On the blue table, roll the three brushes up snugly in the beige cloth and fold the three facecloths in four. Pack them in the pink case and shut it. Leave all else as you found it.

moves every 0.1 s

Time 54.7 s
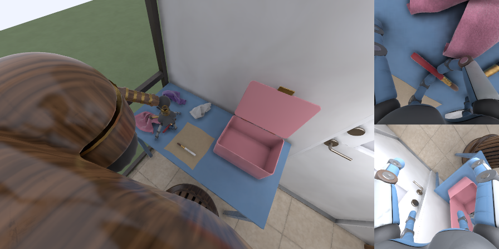C558 R692596270500600500418500558196t500390679i609500679m500609679r391500679e660541172 L464721384500600500420500559013t500516663i642500661m500483663r358500661e383591355 E535558

Li492500506m500505497r508500506
Lt500497498i492500506r508500506
Li492500505r508500506
Li492500505r508500506
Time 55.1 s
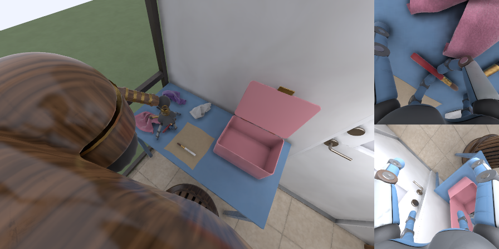C558 R692596270500600500418500558196t500390679i609500679m500609679r391500679e660541172 L465720384500600500420500559013t500516662i635500666m500483663r363500665e383591355 E535558

Li492500505r508500505
Lr508500505
Li493500504r508500505
hold
L499499499r508500505
L499495499
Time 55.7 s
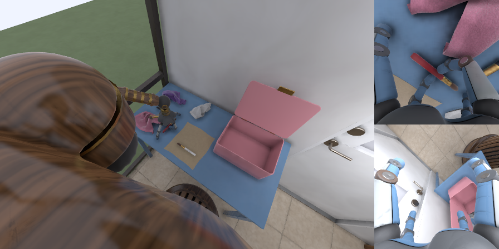C558 R692596270500600500418500558196t500390679i609500679m500609679r391500679e660541172 L465720384500600500420500560013t500516662i631500668m500483663r367500668e383590355 E535558

L499492499r508500505
L500491500i496500503r508500505
L500490500
L500490499i496500503r504500502
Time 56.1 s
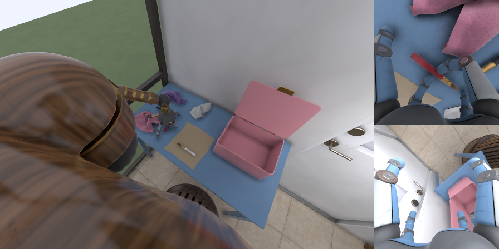C558 R692596270500600500418500558196t500390679i609500679m500609679r391500679e660541171 L465717384500600500420500559013t500516662i626500672m500483663r377500674e382588355 E535558

L499490499i495500503
L499490499
L499489499e502494504
L500489499500499500500
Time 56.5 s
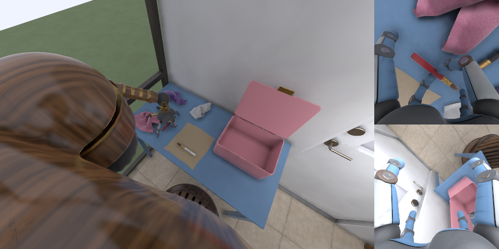C558 R692596270500600500418500558196t500390679i609500679m500609679r391500679e660541172 L464713384500600500420500559013t500516662i621500674m500483663r379500674e381585355 E535558

L504488494500495500500
L511485485500489500500
L516483479500484500500
L516482477500482500500
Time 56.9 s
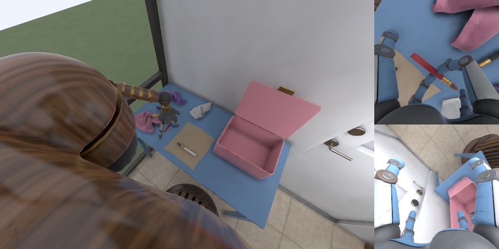C558 R692596270500600500418500558196t500390679i609500679m500609679r391500679e660541171 L469707378500600500411500546013t500516662i621500674m500483663r379500674e380586354 E535558

L516483478500482500500
L516487479500483500500
L515492480500483500500
L514497482499483500500
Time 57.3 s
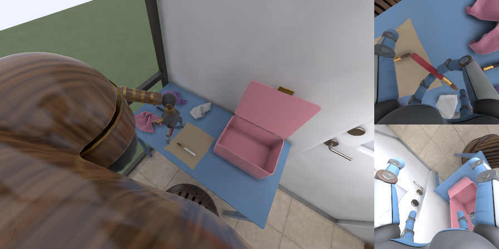C558 R692596270500600500418500558196t500390679i609500679m500609679r391500679e660541172 L476701369499600500402499521013t500516662i621500674m500483663r379500674e380592352 E535558

L513501484500483500500
L512502484500483500500
L513501483500483500500
L513501483500483500500
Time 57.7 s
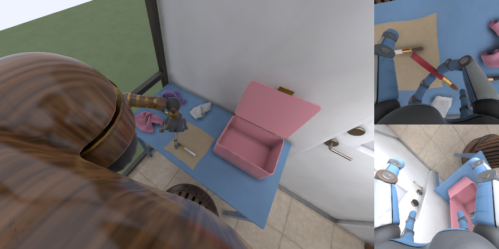C558 R692596270500600500418500558196t500390679i609500679m500609679r391500679e660541172 L482702362499600500400499494013t500516662i621500674m500483663r379500674e383602349 E535558

L513502484500483500500
L513501484500483499500
L512501484500483500500
L512501483500483500500
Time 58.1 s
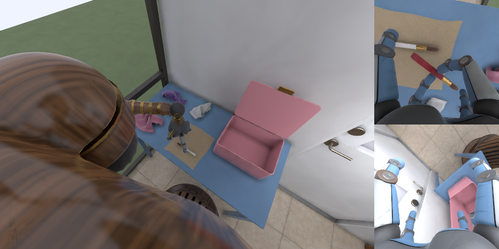C558 R692596270500600500418500558196t500390679i609500679m500609679r391500679e660541172 L488703355500600500405500468013t500516662i621500674m500483663r379500674e386613345 E535558

L513502484500483500500
L513502484500482500500
L513501483500483500500
L512501484500483500500
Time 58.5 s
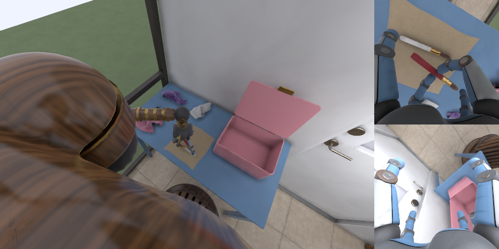C558 R692596270500600500418500558196t500390679i609500679m500609679r391500679e660541172 L494704348500600499418500443013t500516662i621500674m500483663r379500674e390624340 E535558

L512501484500483500500
L513501484500483500500
L512503485500484500500
L509505487500486500500
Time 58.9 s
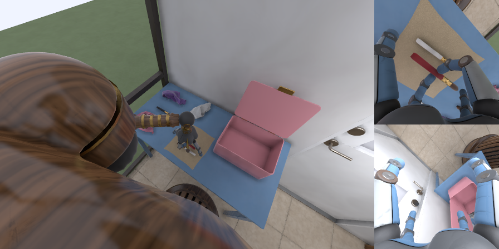C558 R692596270500600500418500558196t500390679i609500679m500609679r391500679e660541172 L500706341500600499435499424013t500516662i621500674m500483663r379500674e396634334 E535558

L506508492501491500500
L502512496
L499514498
L498514500500500499500
